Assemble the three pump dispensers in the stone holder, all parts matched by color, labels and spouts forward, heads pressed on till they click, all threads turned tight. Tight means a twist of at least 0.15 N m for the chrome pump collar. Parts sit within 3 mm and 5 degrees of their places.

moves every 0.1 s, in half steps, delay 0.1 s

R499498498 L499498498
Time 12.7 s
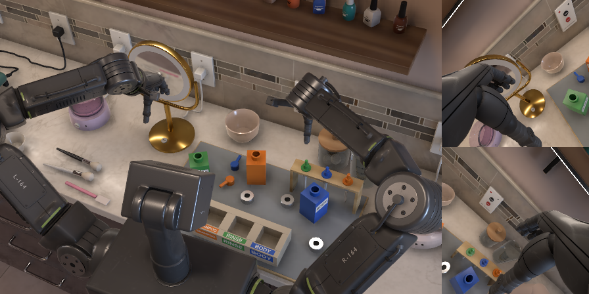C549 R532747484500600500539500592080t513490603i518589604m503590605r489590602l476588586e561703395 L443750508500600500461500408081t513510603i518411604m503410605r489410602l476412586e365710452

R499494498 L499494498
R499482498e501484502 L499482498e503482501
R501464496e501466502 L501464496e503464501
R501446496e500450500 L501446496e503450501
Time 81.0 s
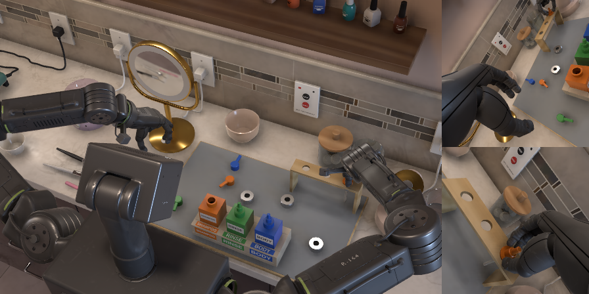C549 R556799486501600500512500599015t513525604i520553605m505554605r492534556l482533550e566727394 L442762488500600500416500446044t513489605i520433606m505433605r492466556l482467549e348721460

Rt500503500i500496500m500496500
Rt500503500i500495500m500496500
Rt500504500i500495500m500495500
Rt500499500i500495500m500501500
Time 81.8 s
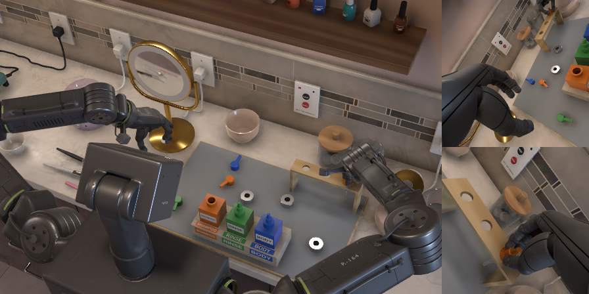C549 R556799486501600500512500599007t513529604i520548605m505550605r492534555l482533549e566727394 L442762488500600500416500446044t513489605i520433606m505433605r492466556l482467549e348721460

R499454498r500500498l501500498
R499422498m500496499r500500498l500500498
R499400496500498500500r500500498l500500498e499460487
R490386495500494500500e498454484
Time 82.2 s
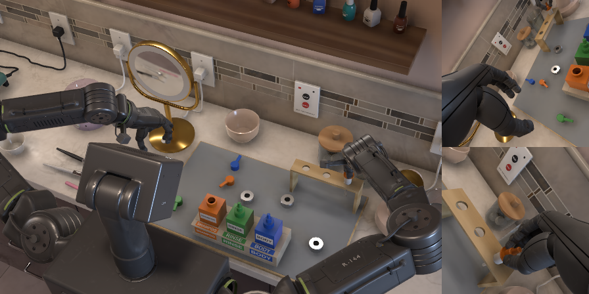C549 R556790486501600500512500599007t513529604i520548605m506550605r492534552l483533547e566724392 L442762488500600500416500446044t513489605i520433606m505433605r492466556l482467549e348721460

R473386491500490500500t501506498r500501498l500501499e495452487
R437408486498482501500t501507498l500501499e494460490
R405436482498474501500t501508498i500496499m499496498l500501499e491468499
R382462478498468501500m499495498r499501498l500501499e490476506
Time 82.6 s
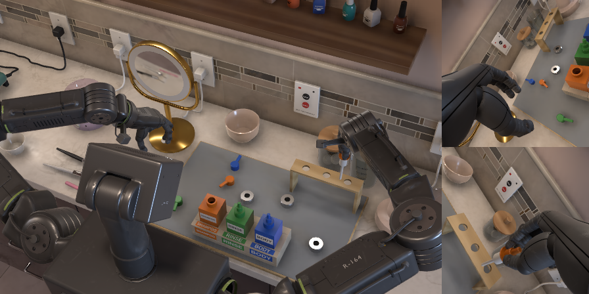C549 R549772484501600500505500600007t513529604i520548605m506549606r492534550l482534545e566716389 L442762488500600500416500446044t513489605i520433606m505433605r492466556l482467549e348721460

R373474477501466502500l500501498e488480513
R368484477501464502500t500508497e485484521
R368488477501464502500r500501498e482486526
R368492477499464503500e477486535
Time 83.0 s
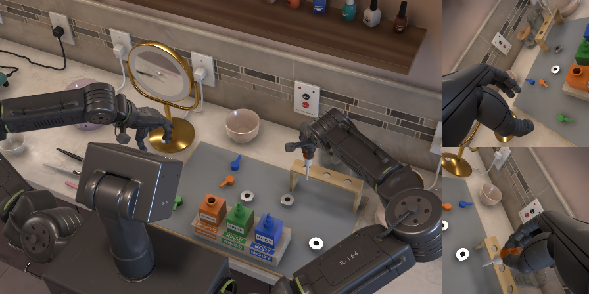C549 R527768481501600500484500599006t513529604i520548605m505549605r491535548l482535544e564712390 L442762488500600500416500446044t513489605i520433606m505433605r492466556l482467549e348721460

R370494476499466503500
R369498474499466503500
R368500475501466502500
R369502474501466502500
